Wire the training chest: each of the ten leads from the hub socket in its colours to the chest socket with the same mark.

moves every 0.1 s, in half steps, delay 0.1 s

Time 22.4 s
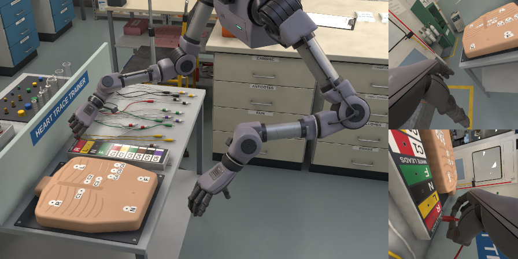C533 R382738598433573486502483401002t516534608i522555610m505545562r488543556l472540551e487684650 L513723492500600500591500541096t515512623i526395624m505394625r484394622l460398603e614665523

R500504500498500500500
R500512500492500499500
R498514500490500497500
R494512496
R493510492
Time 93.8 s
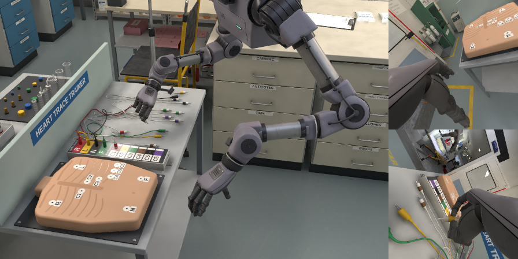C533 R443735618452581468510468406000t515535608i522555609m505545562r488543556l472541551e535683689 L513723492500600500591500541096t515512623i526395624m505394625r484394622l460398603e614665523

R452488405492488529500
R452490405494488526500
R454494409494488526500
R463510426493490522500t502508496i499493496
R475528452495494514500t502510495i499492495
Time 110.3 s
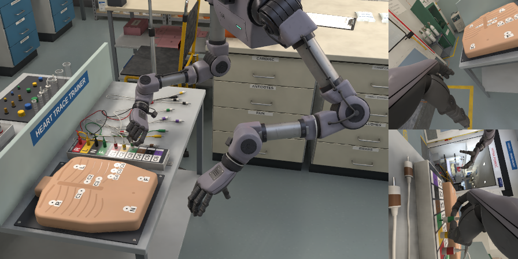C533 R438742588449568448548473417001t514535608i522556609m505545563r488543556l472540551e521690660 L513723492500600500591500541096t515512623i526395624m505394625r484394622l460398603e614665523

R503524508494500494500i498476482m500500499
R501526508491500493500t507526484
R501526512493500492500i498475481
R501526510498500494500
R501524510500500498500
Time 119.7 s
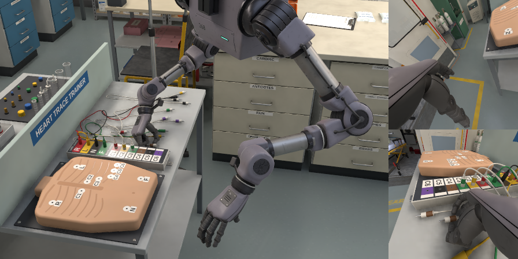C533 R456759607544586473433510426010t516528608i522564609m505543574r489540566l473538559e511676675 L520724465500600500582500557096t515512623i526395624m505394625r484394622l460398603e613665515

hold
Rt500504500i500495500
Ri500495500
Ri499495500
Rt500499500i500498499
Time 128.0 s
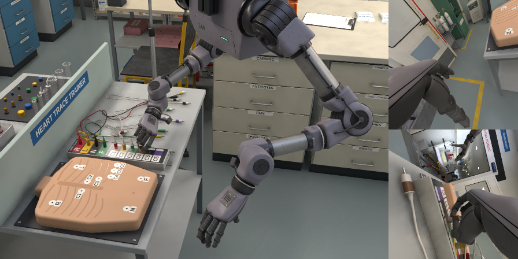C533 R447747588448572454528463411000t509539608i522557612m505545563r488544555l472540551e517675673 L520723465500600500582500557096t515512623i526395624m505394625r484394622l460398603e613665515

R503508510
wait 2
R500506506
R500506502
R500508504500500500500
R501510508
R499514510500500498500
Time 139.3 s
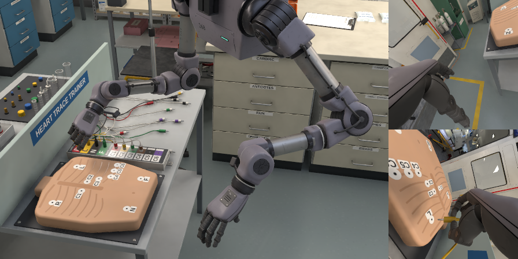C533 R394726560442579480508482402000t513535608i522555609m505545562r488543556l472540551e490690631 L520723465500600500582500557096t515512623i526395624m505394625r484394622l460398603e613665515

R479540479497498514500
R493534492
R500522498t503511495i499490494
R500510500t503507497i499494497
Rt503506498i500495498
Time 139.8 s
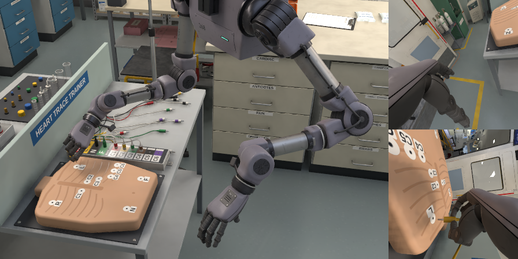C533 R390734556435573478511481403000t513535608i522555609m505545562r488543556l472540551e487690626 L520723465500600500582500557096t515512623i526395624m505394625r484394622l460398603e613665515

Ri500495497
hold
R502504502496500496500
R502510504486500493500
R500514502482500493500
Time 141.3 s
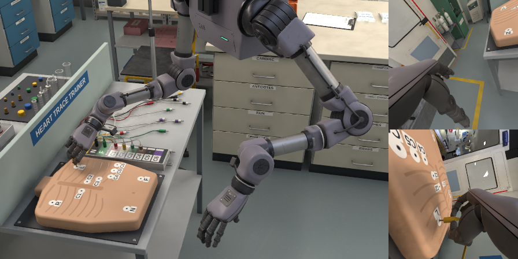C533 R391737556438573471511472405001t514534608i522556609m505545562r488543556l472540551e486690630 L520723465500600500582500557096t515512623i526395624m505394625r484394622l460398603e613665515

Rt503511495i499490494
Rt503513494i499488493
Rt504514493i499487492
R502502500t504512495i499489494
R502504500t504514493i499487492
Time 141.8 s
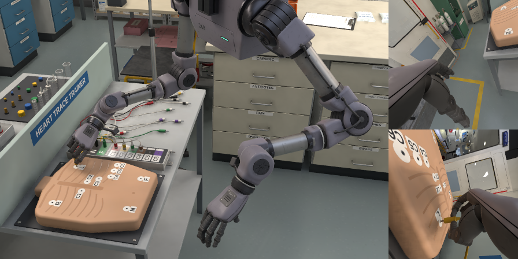C533 R392737557438573471511472405001t513535608i522556609m505545562r488543556l472540551e487690631 L520723465500600500582500557096t515512623i526395624m505394625r484394622l460398603e613665515

R502508502t505520489i499482488
R504516502498500498500t506523487i499480486
R504522506494500498500t507525485i498478483
R505526508492500497500t508527483i498475481
R503528512494500496500i498475480
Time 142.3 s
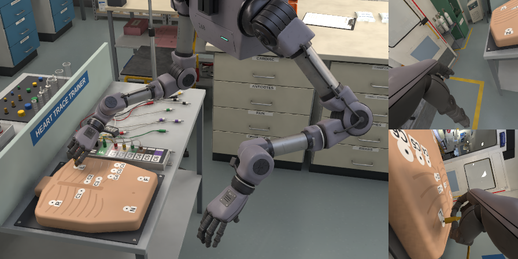C533 R393739557438572469510468406000t511537608i522556609m505545562r488543556l472540551e487690632 L520723465500600500582500557096t515512623i526395624m505394625r484394622l460398603e613665515

R505530514494500496500
R507528512
R507524510
R511524509
hold
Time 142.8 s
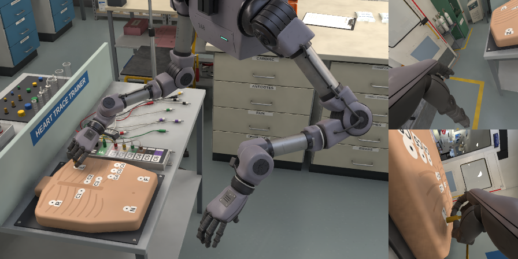C533 R392742557439571466509464407000t509540606i522556610m505545562r488543556l472540551e485690634 L519723465500600500582500557096t515512623i526395624m505394625r484394622l460398603e613665515

R513522513
hold
R511522513
hold
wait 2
R505512508t510519488i498477483
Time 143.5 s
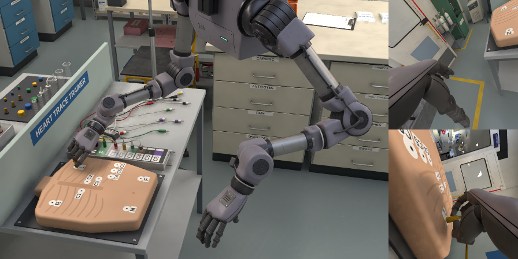C533 R392742557439571466509463407000t509540606i522557610m505545562r488543556l472540551e485690634 L519723465500600500582500557096t515512623i526395624m505394625r484394622l460398603e613665515

R500502500t509515492i498480487m500500499r500500499l500500499
R500500500t508510495i499484491
R500498500t507508496i499487493
Rt506505497i499492495m500499502r500499502l500499502
Rt505498500i500501498m500498507r500499505l501498506
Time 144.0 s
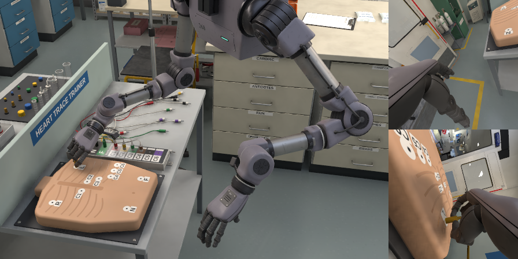C533 R392741557440572466509465407000t510537608i522555610m505545562r488543555l472540550e485690633 L520723465500600500582500557096t515512623i526395624m505394625r484394622l460398603e613665515

Rt504492502i501508500m500497509r500496508
Rt505492502i501509500m500498509r500497508l501498506
Rt503493500i500508500m500501509r500499506l500499505
Rt501497499i500503500m500501506r500501505
Rt500500499i500499500m500502505r500501502
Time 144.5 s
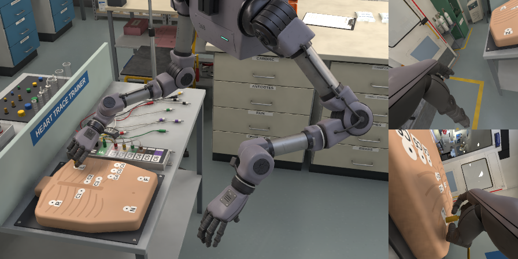C533 R392741557439572467510465407010t516528609i523565609m505542573r489540565l473537559e485690633 L520723465500600500582500557096t515512623i526395624m505394625r484394622l460398603e613665515

Rm500503505
R502498498504500500500i500499500r500500499
R508492499508500501500t500499500i500501500
R518480501516500505500t500499500m500502503
R529472508522500507500m500501501
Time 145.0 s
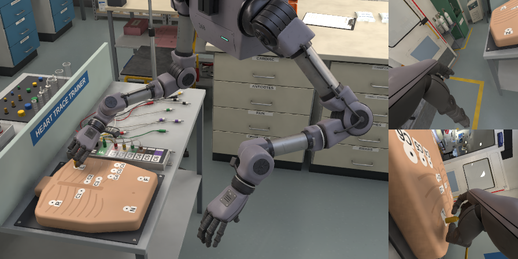C533 R394740557439573469510469406011t515528608i522564609m505545578r489540566l473537560e487690633 L520723465500600500582500557096t515512623i526395624m505394625r484394622l460398603e613665515

R534472536524498500500m500499497
R532478564519498491500
R528484590515498481500
R529490602512498475500m500499499
R527496604512498471500
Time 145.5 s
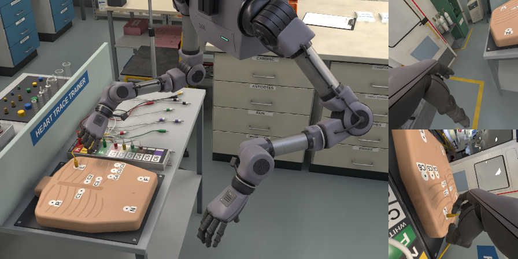C533 R402734573445581482510485402012t515528608i523565609m505544575r489540566l473537560e495690639 L520723465500600500582500557096t515512623i526395624m505394625r484394622l460398603e613665514

R527500602510498471500
R527500604510498471500
R527502606510498471500
R525502605510498471500
R527504604510498471500
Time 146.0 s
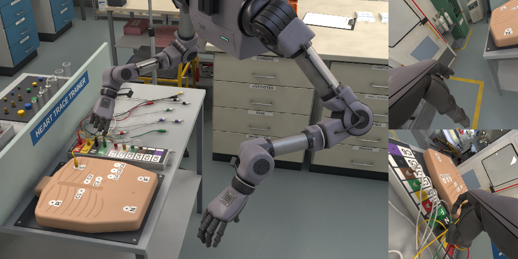C533 R411735600468594489509492401011t515528608i523565609m505543575r489540566l473537560e488680671 L520723465500600500582500557096t515512623i526395624m505394625r484394622l460398603e613664514

R527506606510498471500
R527506604510498471500
R525506603510496471500
R527508602510496471500
R527510604510498471500
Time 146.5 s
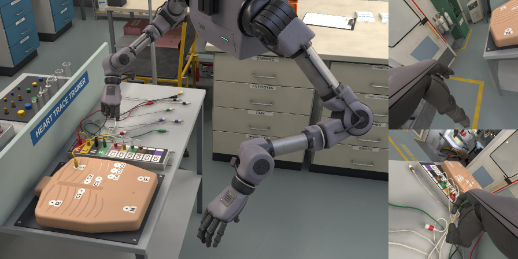C533 R419736628493600498510499401011t515528608i523565609m505543575r489540566l473537560e474654698 L520723465500600500582500557096t515512623i526395624m505394625r484394622l460398603e613664514

R527512604510498471500
R527514604510498469500
R527516602510498471500
R529520602510498471500
R527524600510498471500
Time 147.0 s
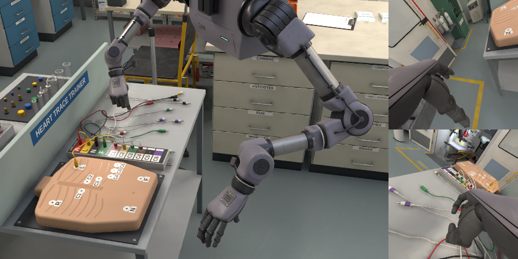C533 R427740656518598507512505401011t515528608i523565609m505543575r489540566l473537560e461634705 L520723465500600500582500557096t515512623i526395624m505394625r484394622l460398603e613665514

R527532600510498471500
R526538596510498473500
R526540587511498477500
R521536573509498479500
R515526549507498486500
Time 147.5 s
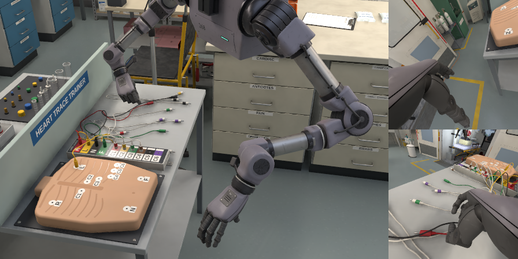C533 R434748681540591515515509402011t515528608i523565609m505543575r489540566l473537560e465645701 L520723465500600500582500557096t515512623i526395624m505394625r484394622l460398603e613665515

R510518529505498490500
R505510514
hold
hold
hold
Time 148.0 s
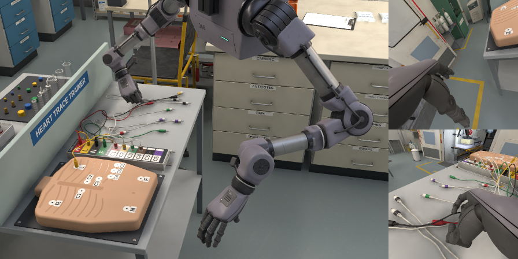C533 R437751687545587517517511402011t515528608i523565609m505543575r489540566l473537560e465652697 L520723465500600500582500557096t515512623i526395624m505394625r484394622l460398603e613665515

R508496503
R519490509500502500500
R535486522500504500500
R554486531500506500500t500502500i500499500
R573490541500506500500i500498499m500500499r500500499l500500499
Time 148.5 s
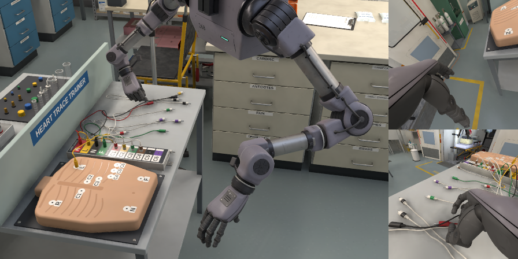C533 R442749690546587517515511402011t515528608i523565609m505543575r489540566l473537560e466648700 L520723465500600500582500557096t515512623i526395624m505394625r484394622l460398603e613665515

R581498547498508500500t500501500i500499500r500500501l500500499
R577506545498508500500t500501500i500499500r500500499
R564512536500506500500t500501500i500498500m500500498r500500498l500500498
R544512523500504500500t500499500i500499500m500500501r500500501l500500501
R529510514t500500501m500500501r500500501l500500501
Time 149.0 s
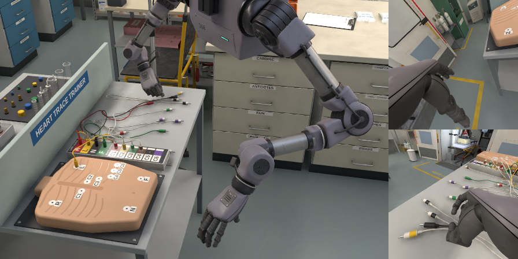C533 R460750700546588514509511401008t515530608i522563609m505543573r489540565l473537558e471637708 L520723465500600500582500557096t515512623i526395624m505394625r484394622l460398603e613665514

R512506507
Ri500501500
hold
Rt500500499
R500500500
R506502504500504498500
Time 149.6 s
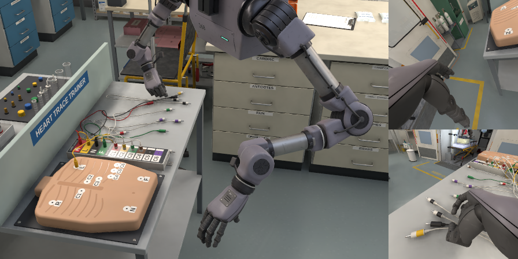C533 R463751702546588513508511401009t515530608i522563609m505543574r489540566l473537559e473638708 L520723465500600500582500557096t515512623i526395624m505394625r484394622l460398603e613665515

R514506507500508498500
R527512512500512498500
R535518516502516500500
R531522514502514500500
R523524509500510498500
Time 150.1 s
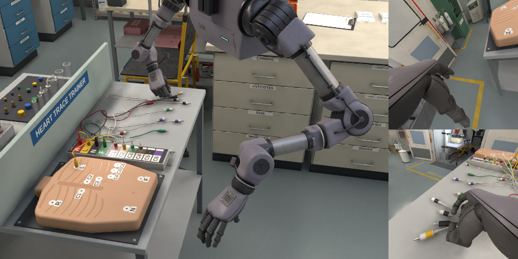C533 R469754704548587509499511401009t515530608i522563609m505543574r489540566l473537559e477640708 L520723465500600500582500557096t515512623i526395624m505394625r484394622l460398603e613665515

R510522503
R504518502
Ri500502502
hold
hold
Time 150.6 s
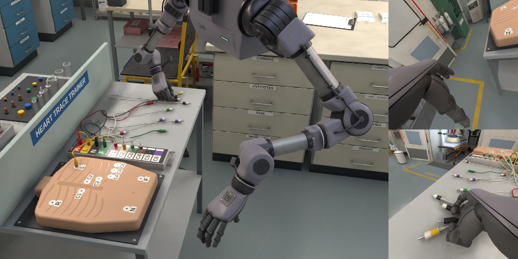C533 R471758705549587507496510401008t515530608i522563609m505543574r489540566l473537559e480646705 L520723465500600500582500557096t515512623i526395624m505394625r484394622l460398603e613665515

Rt500503500i500497500
Rt500505500i500495500
hold
Ri500495500
Rt500502500i500495500
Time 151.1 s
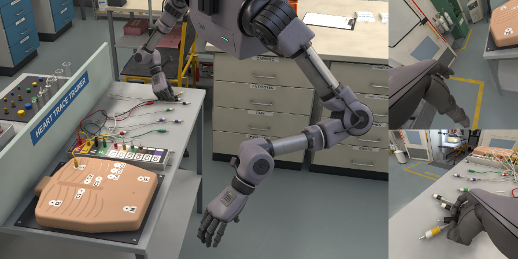C533 R471758705549587507496511401002t516534608i522559610m505543574r489540566l473537559e480646705 L520723465500600500582500557096t515512623i526395624m505394625r484394622l460398603e613665515

Ri500495500
Rt500501499i500498498
Rt501505498i500494497m500500497r500500498l500500498
Rt501509496i499491495r500500497
Rm500500497r500500497l500500497
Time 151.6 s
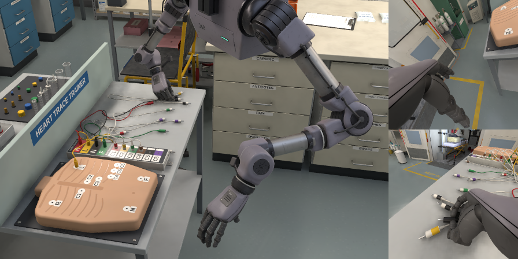C533 R471758705549587507496511401001t515534608i522556610m505543573r489540565l473537558e480646705 L520723465500600500582500557096t515512623i526395624m505394625r484394622l460398603e613665515

Rm500500497r500500497
Rt501509496m500500497r500500497l500500498
Rm500500497r500500497l500500498
Rm500500497r500500497l500500498
hold
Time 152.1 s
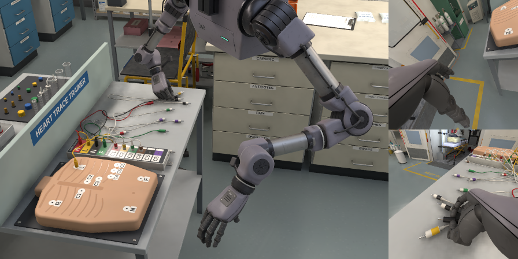C533 R471758705549587507496511401001t515534608i522556610m505544568r489540560l473537555e480646705 L520723465500600500582500557096t515512623i526395624m505394625r484394622l460398603e613665515

R500498500t502513494i499488492m500500497r500501497l500501498
R500490500t502514493i499487491m500500497
R500480500l500501498
R500472500t501511495i499490494m500501498r500501499
R500470500t501507497i499493496l500501499
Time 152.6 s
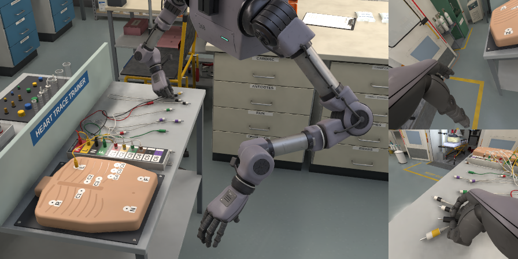C533 R471755705549587507496511401001t515534609i522556610m505544564r488541557l473539552e479643707 L520723465500600500582500557096t515512623i526395624m505394625r484394622l460398603e613665515

R500474500m500501499r500502499l500501499
R500484500
Rl500501499
hold
hold
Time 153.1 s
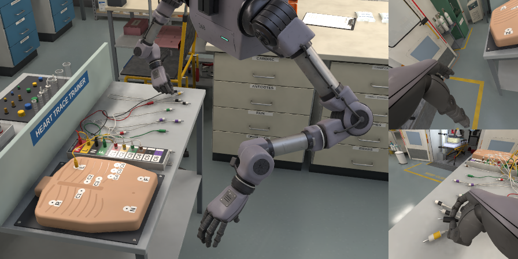C533 R471751705549587508496511401001t515534609i522556610m505545563r488543556l472540551e476636709 L520723465500600500582500557096t515512623i526395624m505394625r484394622l460398603e613665515

hold
hold
hold
hold
R505500490500502500500
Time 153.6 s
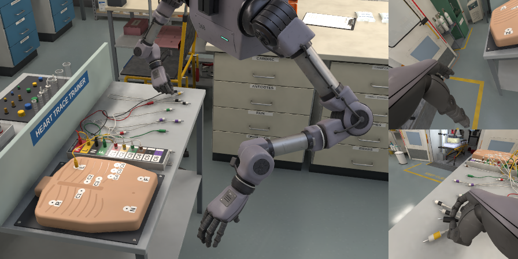C533 R471751705549587507496511401001t515534609i522556610m505545563r488543556l472540551e476636709 L520723465500600500582500557096t515512623i526395624m505394625r484394622l460398603e613665515

R511500477500506500500
R519500461500512500500
R525502448500516500500
R528502440500518500500
R528502438500518500500
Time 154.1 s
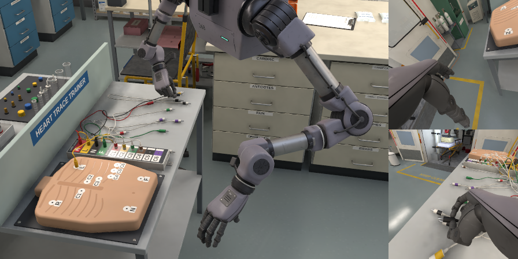C533 R475751696550587503487511401001t515534609i522556610m505545563r488543556l472540551e477633711 L520724465500600500582500557096t515512623i526395624m505394625r484394622l460398603e613665515

R528504438500518500500
R528508442500516502500
R519518461498512502500
R511528479
R503530492500502500500
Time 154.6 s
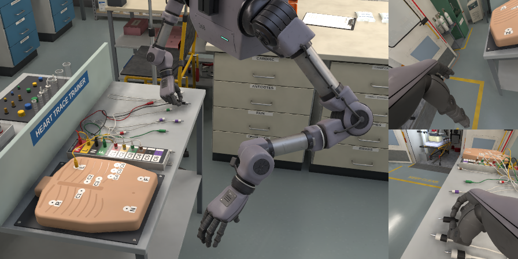C533 R481754682549587496474511404001t515534609i522556610m505545563r488543556l472540551e483632712 L520723465500600500582500557096t515512623i526395624m505394625r484394622l460398603e613665515

R500524498t501505498i500495497
Rt500502499i500498499
R500504502t500499500i500501500
hold
Rt500498500i500501500
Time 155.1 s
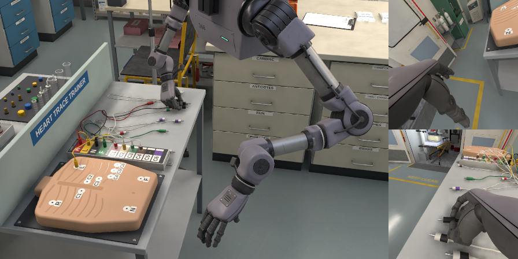C533 R482758682549587496474511404002t515534609i522556610m505545563r488543556l472540551e488639710 L520723465500600500582500557096t515512623i526395624m505394625r484394622l460398603e613665515

Ri500502500
Rt500496500i500504500
Rt500494500i500507500m500499503r500499503l500499502
Rt500496500m500499506r500497506l500499504
Rr500497506l500499505
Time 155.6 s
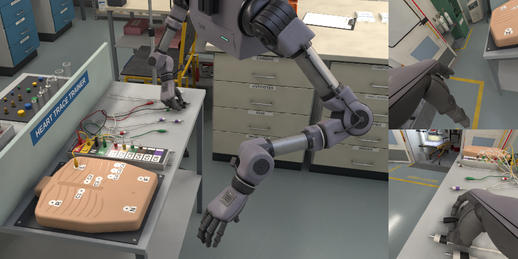C533 R482758682549587496474511404010t515528608i522562610m505544564r488543557l472540552e488639710 L520723465500600500582500557096t515512623i526395624m505394625r484394622l460398603e613665515

Rm500500506r500498506l500499505
Rm500500506r500500505l500499504
Rl500499503
Rr500500502l500499502
Rm500500501
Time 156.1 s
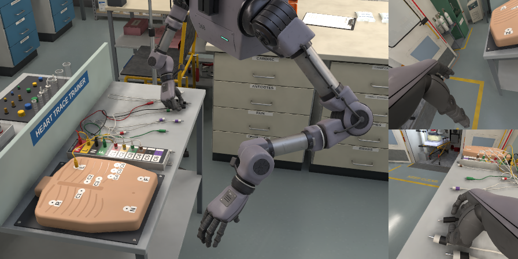C533 R482758682549587496474511404011t515527608i522564610m505544573r489540565l473538558e488638710 L520723465500600500582500557096t515512623i526395624m505394625r484394622l460398603e613665515

hold
hold
hold
R500492500
R496480500t500499500i500501500
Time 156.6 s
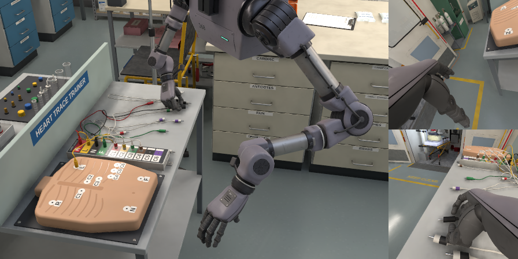C533 R482758682549587496473511404011t515527608i522564610m505544574r489540566l473537559e488638710 L520723465500600500582500557096t515512623i526395624m505394625r484394622l460398603e613665515

R484466501500494500500t501500500
R466460502500488500500
R438470502500478500500
R414484504498472500500
R402492504498466500500
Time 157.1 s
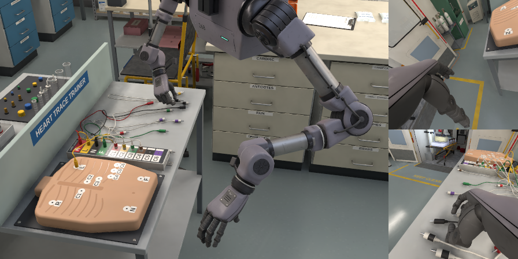C533 R472750682549587502485511402012t516527609i522565610m505544574r489540566l473537559e478631711 L520724465500600500582500557096t515512623i526395624m505394625r484394622l460398603e613665515

R400496507500466500500
R400502507502466500500
R404504504500466500500
R418506503500470502500
R432508504500476502500
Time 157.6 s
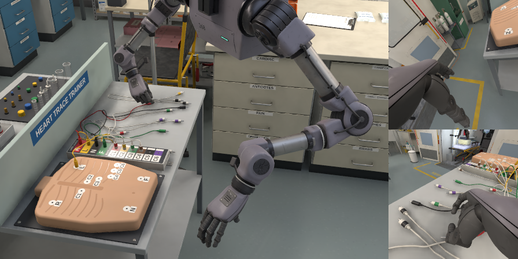C533 R446750685546587516515510402012t516527609i523565610m505544574r489540566l473537559e470643704 L520723465500600500582500557096t515512623i526395624m505394625r484394622l460398603e613665515

R452508503502484500500
R470506500502490500500
R488502501500494502500
hold
R500500502
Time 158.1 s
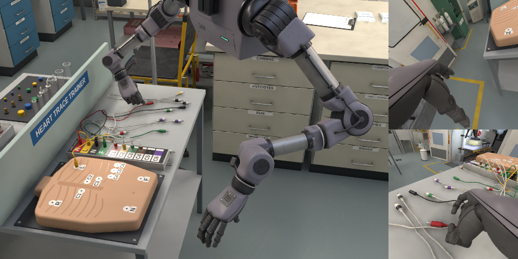C533 R437751685543588521526510404012t516527609i523565610m505544574r489540566l473537559e466653696 L520723465500600500582500557096t515512623i526395624m505394625r484394622l460398603e613665515

hold
hold
R506504504500502500500
R515508509500504500500
R523514517500510500500
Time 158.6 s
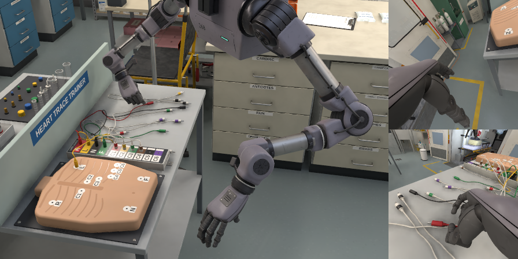C533 R438752686543588521525510404012t516527609i523565610m505544574r489540566l473537559e466653696 L520723465500600500582500557096t515512623i526395624m505394625r484394622l460398603e613665515

R527518520500512500500
R523522519500508500500
R515524511500506500500
R506520502
R504516500
